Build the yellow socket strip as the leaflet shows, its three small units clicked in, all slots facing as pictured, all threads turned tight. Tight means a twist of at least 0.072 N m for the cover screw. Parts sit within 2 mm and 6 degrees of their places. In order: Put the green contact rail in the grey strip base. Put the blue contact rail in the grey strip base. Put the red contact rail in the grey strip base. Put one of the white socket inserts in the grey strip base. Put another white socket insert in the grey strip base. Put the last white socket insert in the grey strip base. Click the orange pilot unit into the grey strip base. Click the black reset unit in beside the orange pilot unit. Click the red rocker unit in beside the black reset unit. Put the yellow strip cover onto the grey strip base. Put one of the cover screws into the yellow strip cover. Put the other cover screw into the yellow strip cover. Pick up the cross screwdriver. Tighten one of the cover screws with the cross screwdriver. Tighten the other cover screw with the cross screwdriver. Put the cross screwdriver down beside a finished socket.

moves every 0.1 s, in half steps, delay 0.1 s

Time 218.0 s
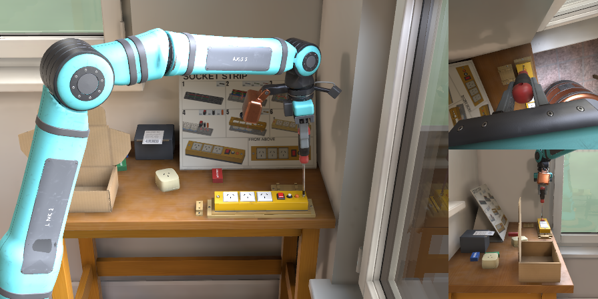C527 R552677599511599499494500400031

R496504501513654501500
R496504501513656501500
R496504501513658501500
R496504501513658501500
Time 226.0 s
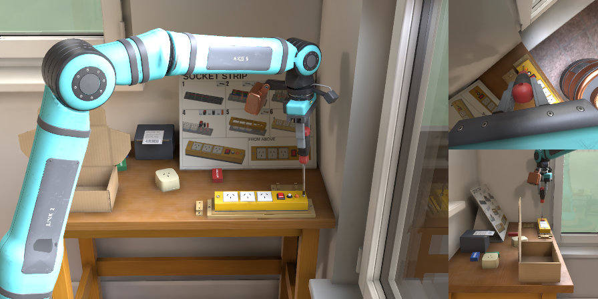C527 R552677599510599497452503413031

R496504501513656501500
R496504501513658501500
R496498501510618500500
R496488501506550501500
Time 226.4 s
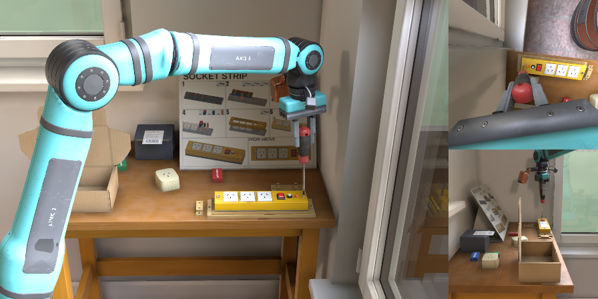C527 R552677599507600496403506475031

R496482501500472500500
R496480501496410499500
R496484501494374499500
R498492498490358500500
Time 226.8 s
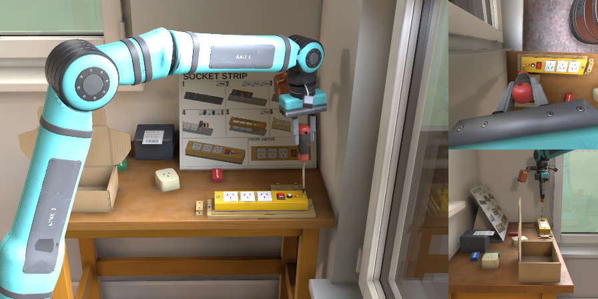C527 R552675599508600497410506457031

R500496500490352500500
R500496500488350501500
R500496500490352500500
R498500498490372500500
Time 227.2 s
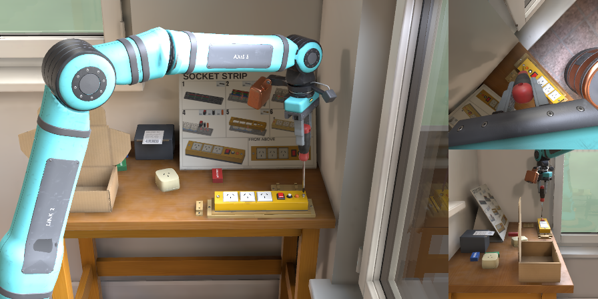C527 R552675599510600499466502406031

R498504498492400500500
R498510498496438499500
R498514500498472498500
R498512500502526500500
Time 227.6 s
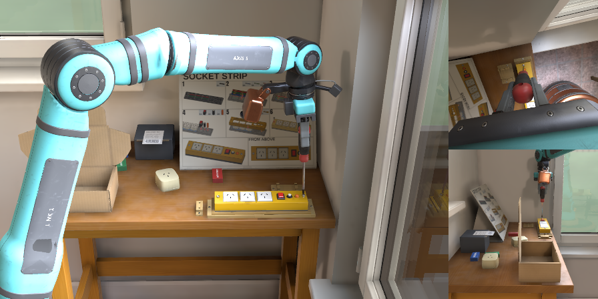C527 R552677599510599500507499400031

R496508501504576499500
R496504501508618500500
R496504501510642500500
R496504499512652499500
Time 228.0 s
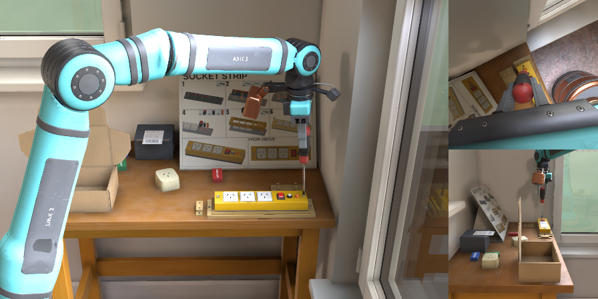C527 R552677599511599498471501404031

R496504499512656499500
R496504501513656501500
R498504500513658501500
R498500500510626500500
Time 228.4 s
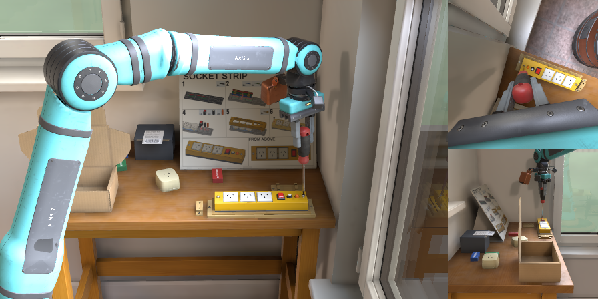C527 R552677599508600496411506454031

R496488501506558501500
R496482501500480500500
R496480501496416499500
R496484499494378499500
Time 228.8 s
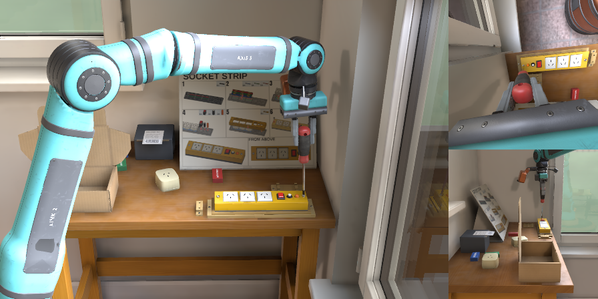C527 R552676599507600496402506482031

R498490498490360500500
R500496498490352500500
R500496500490350500500
R500496500490350500500
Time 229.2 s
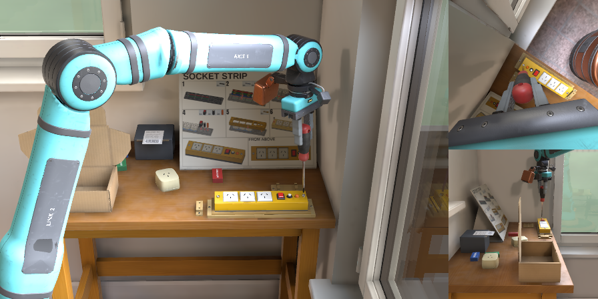C527 R552675599510600498438504422031

R498500500490370500500
R498504500492396500500
R498510500494434499500
R498514500498466498500
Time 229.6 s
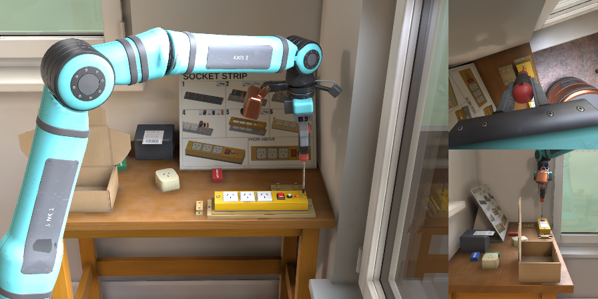C527 R552676599510599500500500400031

R498512498502520500500
R496508499504572499500
R496504499508614500500
R496504501510640500500
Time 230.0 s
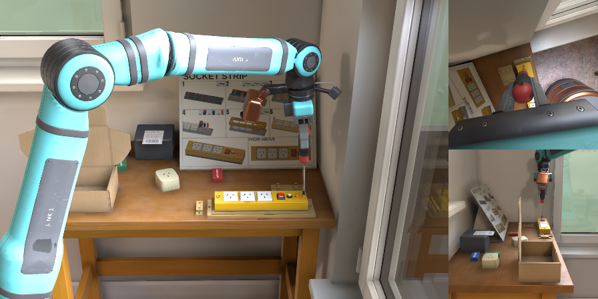C527 R552677599511599499490500401031

R496504501511650502500
R496504501513656501500
R496504501513658501500
R496504501512658499500
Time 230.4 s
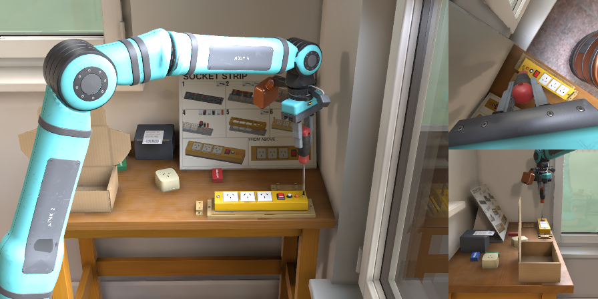C527 R552677599509600496424505436031

R496500501510632500500
R496490501506564501500
R498482500502500500500
R496482501500462500500
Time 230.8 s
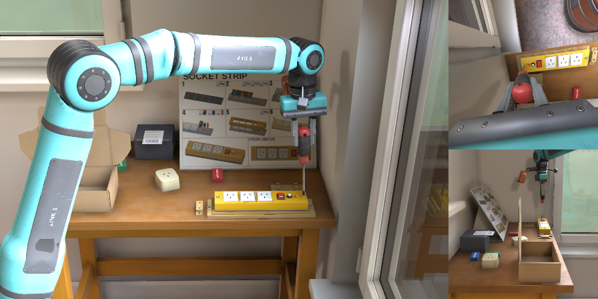C527 R552677599507600495401506490031

R496482499498450500500
R498490498498450500500
R498494498496452499500
R498496500496454499500
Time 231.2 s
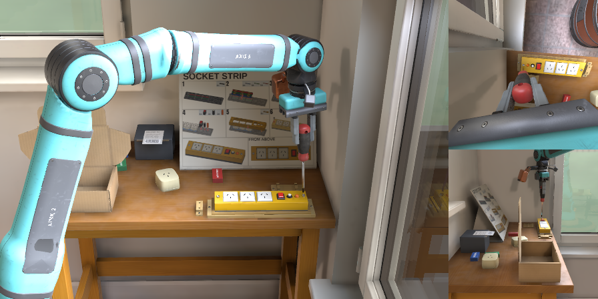C527 R552675599507600497406506466031

R498496500496444499500
R498496500494418499500
R498496498492392500500
R498496498492372500500
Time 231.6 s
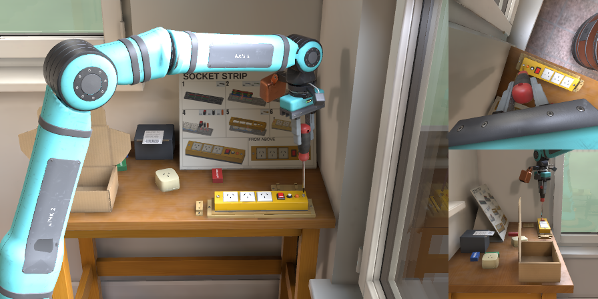C527 R552675599509600497422505437031

R498496498490364500500
R500496500490362500500
R500496500490376500500
R498496500494412499500
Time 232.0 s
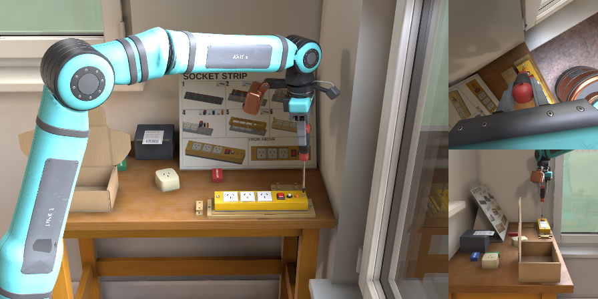C527 R552675599510599499481501402031

hold
hold
hold
hold
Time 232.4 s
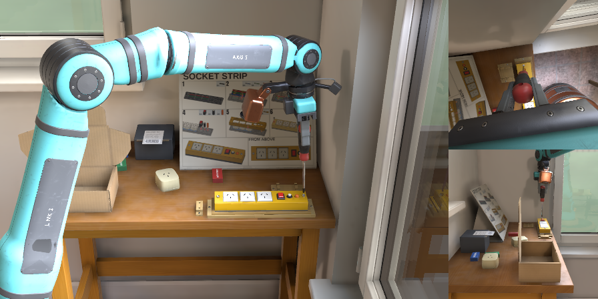C527 R552675599511599500510499401031

hold
R498502498
R498506498
R498512498
R496514501500506500500
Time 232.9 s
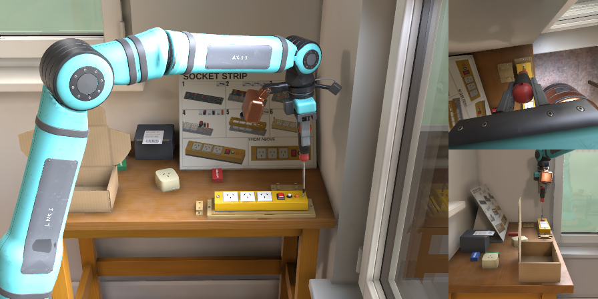C527 R552676599511599500511499401031

R496512501502542500500
R496506501506584501500
R496504501508622500500
R496504501511644502500
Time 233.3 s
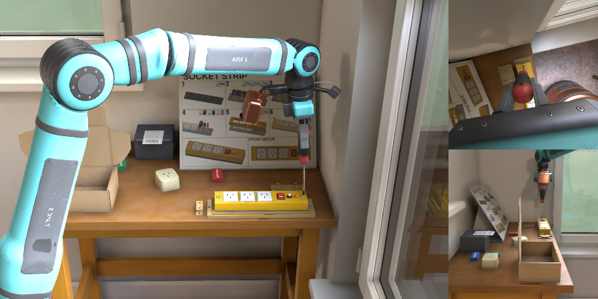C527 R552677599511599499487500401031

R496504501513652501500
R496504501513656501500
R496504501513656501500
R496504501513658501500
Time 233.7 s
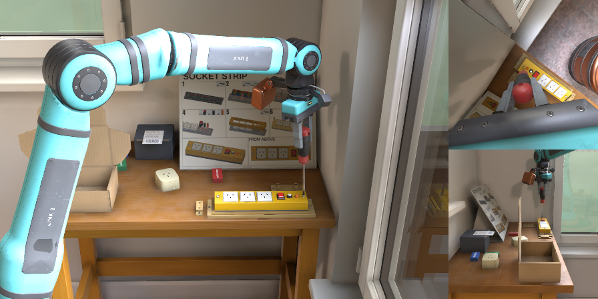C527 R552677599510599496428505431031

R496498501510618500500
R498488500506550501500
R498482500500472500500
R498480500496410501500
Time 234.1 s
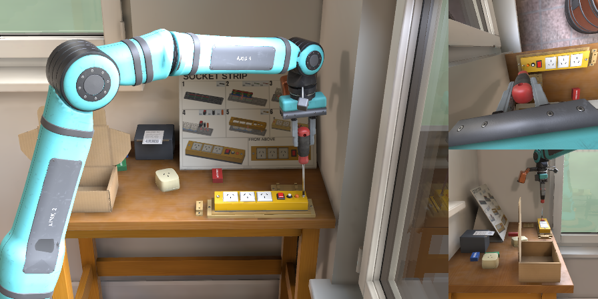C527 R552677599507600496401506489031

R496484501494374499500
R498490498490358500500
R498496498490352500500
R498496500488350501500
